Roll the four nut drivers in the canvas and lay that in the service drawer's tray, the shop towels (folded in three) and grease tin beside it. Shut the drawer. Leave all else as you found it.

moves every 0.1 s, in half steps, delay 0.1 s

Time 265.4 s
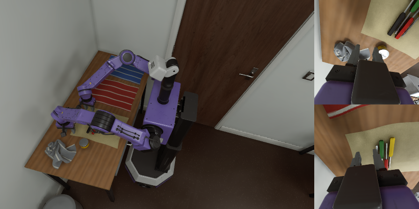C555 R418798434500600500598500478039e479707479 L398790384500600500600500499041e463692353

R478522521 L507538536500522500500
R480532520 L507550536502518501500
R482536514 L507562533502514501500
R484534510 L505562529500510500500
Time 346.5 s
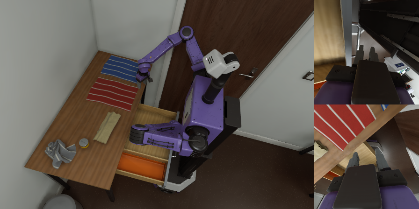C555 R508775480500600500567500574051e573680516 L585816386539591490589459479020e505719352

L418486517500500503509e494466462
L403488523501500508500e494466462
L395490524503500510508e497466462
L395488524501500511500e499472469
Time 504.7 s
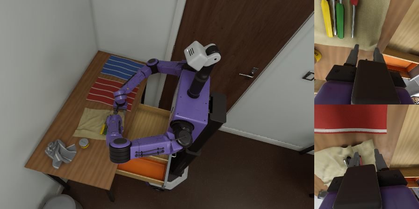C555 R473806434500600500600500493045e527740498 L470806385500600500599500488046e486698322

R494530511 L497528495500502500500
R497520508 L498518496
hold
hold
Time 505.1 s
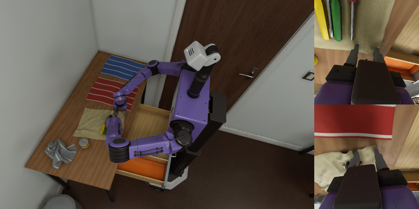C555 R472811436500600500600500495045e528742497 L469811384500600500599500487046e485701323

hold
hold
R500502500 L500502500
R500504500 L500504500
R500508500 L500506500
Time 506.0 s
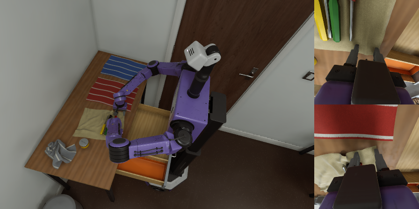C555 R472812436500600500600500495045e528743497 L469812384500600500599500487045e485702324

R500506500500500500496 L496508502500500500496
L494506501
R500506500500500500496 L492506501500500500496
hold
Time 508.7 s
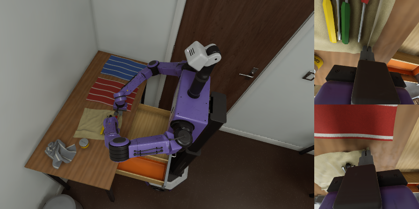C555 R472812436499600500600501496002e528743497 L464812385500600500599500486002e484703325

R506502499 L501500498
R508498499 L504498498
R514496498 L510496497
R517494498 L512494497
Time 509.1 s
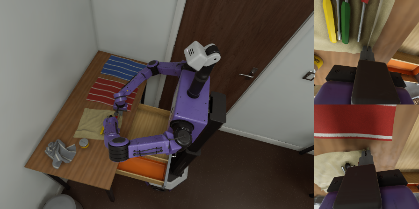C555 R473812436500600500600500496002e528742497 L464812385500600500599500486002e485702325

R520494498 L515494497498498499500
R524496496501502498500 L518494496
R528498494 L521498496
R531500493500504500500 L525498494
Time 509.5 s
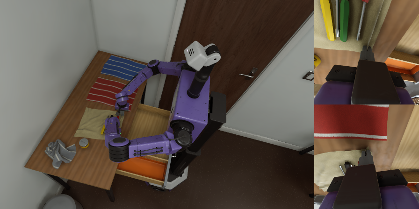C555 R476811435500600500600500495002e529742499 L467811385500600500599500487002e485701324

R533500493500506500500 L532500492
R536498493500508500500 L535498492
R536498493500508500500 L533500493e503498490
R536498493500508500500 L531500493
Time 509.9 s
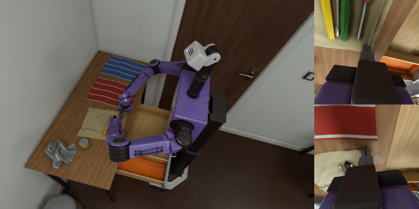C555 R482811434500600500600500492002e531743501 L472811383500600500599500487002e485699323

R535500494500508497500 L531500493500502500500
R533500493500508497500 L531498493
R533498493501506498500 L532498492500504500500
R533498493500506500500e512510507 L529496492500506500500
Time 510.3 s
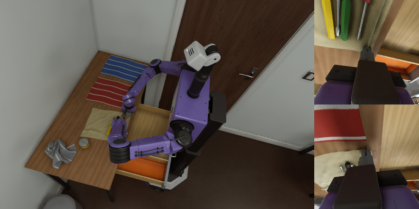C555 R488811433501600500599499487002e533744503 L477811382500600500599500486002e486698322

R531496493500506500500e512510507 L526496493500506500500
R524496496500506500500 L521496496500506500500
R515494497500506500500 L514496498498506499500
R506492499500506500500 L504492498
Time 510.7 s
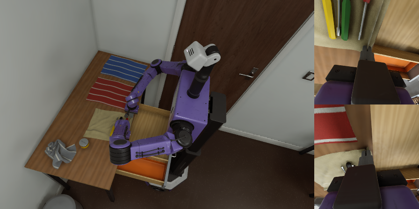C555 R493810432500600500599500483002e535745504 L482810381500600500599500483002e486697320

R499486502 L498486499500504500500
R493480502500504500500 L494480501500504500500
R490476503501504498500 L490476503500504500500
R489476501 L488476503500504500500
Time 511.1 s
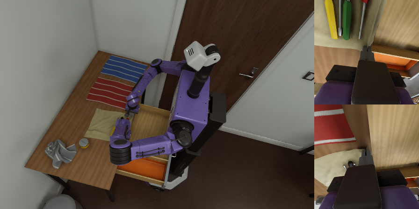C555 R494808432500600500598500480002e535744504 L482808381500600500598500480002e487696320

R488476503500502500500 L488476503
R485480503500502500500 L485480503500502500500
R485484503 L485484503e502498494
R483486505500500497500 L483486505500502497500
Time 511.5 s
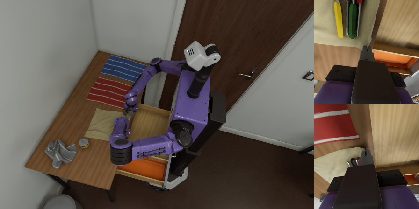C555 R491804432501600500598499478002e533742504 L480804381500600500598500479002e488693319

R482486504500500497500 L482488504498500496500
R479488504499500494500 L479488504499500494500
R479490504498500493500 L478490506498500493500
R478492506498500493500 L478490506498500493500
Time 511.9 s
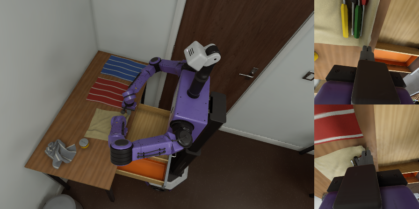C555 R488801433503600500598497478002e531740504 L477801382502600499598497478002e488693319

R479492507498500493500 L481494505498500493500
R481494505499500494500 L483494505499500494500
R485496503499500494500 L485496503499500494500
R489498501 L489498501
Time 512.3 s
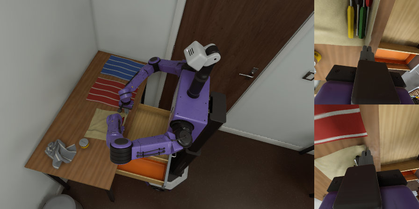C555 R484800434507600499597493478002e529739502 L473800383507600498597493478002e487694320

R493500502 L492500501500500497500
hold
hold
hold
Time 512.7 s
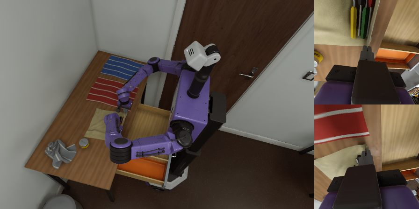C555 R483800434509600499597491478002e529738502 L471800384509600498597491479002e487694321

hold
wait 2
R497498500500500497500 L497500500
R493500502 L494500501500500497500
R489500504499502494500 L489500501498500496500
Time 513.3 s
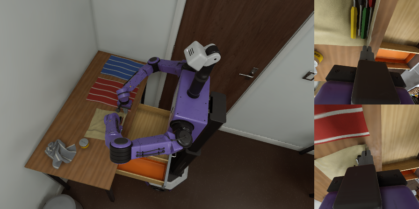C555 R482800434509600498597491478002e528738501 L471800384509600498597491479002e487694321

R483502505498502493500 L485502503498500493500
R481502505498502493500 L479504504498500493500
R479504507498500493500 L478504506499502492500
R479506507499500492500 L476504504499502492500
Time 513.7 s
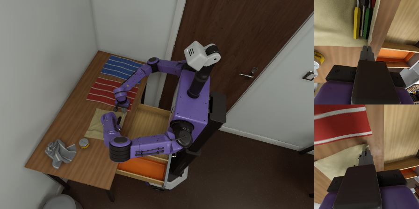C555 R479800435513599497597487478002e527738500 L468800384513599497597487479002e486696323

R479506507497500490500 L479506504497500490500
R478506506497500490500 L479508504497500490500
R479506507497500490500e490504480 L479508504497500490500
R479508507497500490500 L479508504499500492500
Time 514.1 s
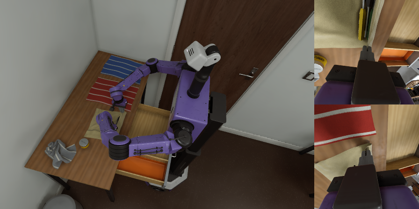C555 R476801436519598496596480478002e525737497 L464802385519598495596481478002e485699326

R481510505497500490500 L479508504497500490500
R481512505497500490500 L480512502497500490500
R481512505499500492500 L482512504497500490500
R481514505499500492500 L482514504497500490500
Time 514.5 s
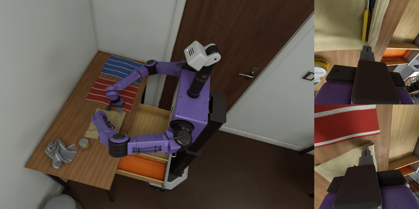C555 R472803437525597494594474478002e523738493 L460803386525597494594474479002e484702330

R483516505499500492500 L482514504497500490500
R485516503499500492500 L485516503498500493500
R486516505499500492500 L488518503499500494500
R486518505499500494500 L488518503499500494500
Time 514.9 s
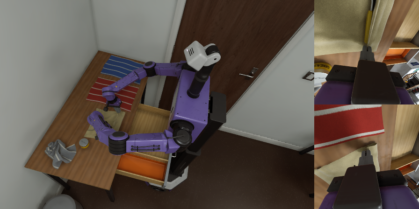C555 R469806438531595493592469479002e521738488 L457806387530595493593469479002e483707334

R490518503498500496500 L489518501
R493516502500500497500 L492514501498500496500
R496510502 L494510501
R496506502 L497506500
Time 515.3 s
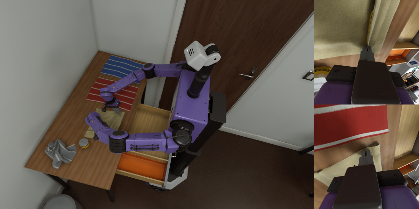C555 R467809438533594492592466479002e519738484 L456809387533594493592466479002e483710338

hold
hold
hold
hold
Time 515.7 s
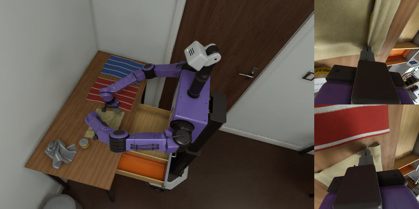C555 R467810438533594492592466479002e519738483 L455809387534594493592466479002e483711338

hold
R500500500500500500510 L500504497499500502510
R499500502500500500506 L498504499499500502506e501506496
R497498500500500500505 L497502500499500502505
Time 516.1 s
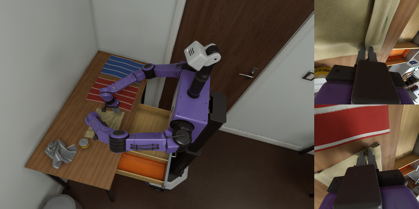C555 R467810438533594492592466479012e519738483 L455810387533594492592466479012e483711338

R493498502 L493498502
R492496501502498501500 L492496501500500503507
R492498501502498504500 L490496503502500504500
R493498499 L492498501502500504500
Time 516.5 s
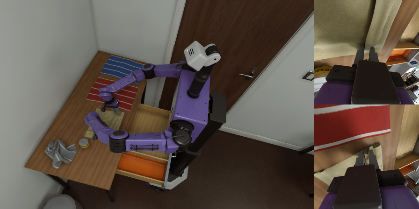C555 R465809439533594493592466479017e518738483 L454809387532594492592467479019e483712338

R494500501501500506500 L494500501501500506500
R496500502501500506500 L496500502501500506500
R496500502502500507500 L494500501502500507500
R493500502502500507503 L492500501502500507500
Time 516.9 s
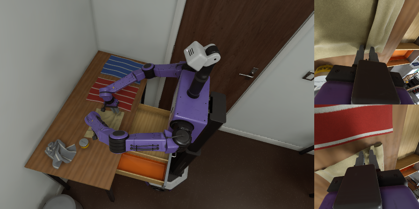C555 R464809439530595494593470479017e519738483 L453809387529595493593470479019e483711338

R488500503501500508500 L488500503503500510500
R482502504503500510500 L482502504503500510503
R478502506501500511500 L478502506503500510500
R476502504503500512500 L478504506501500511500
